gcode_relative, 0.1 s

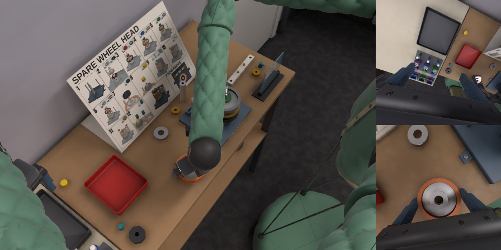R 536 220 876, 29 -17 -94, -50 -87 1, 99. L 708 594 1186, 0 0 -100, 0 -100 0, 110. Camera 298 659 1903, 26 -47 -84, -88 -47 -1

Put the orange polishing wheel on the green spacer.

T1 G91 G1 X-0.1 Y0.6 Z3.8 A0.0 B0.0 C0.0 S89.6
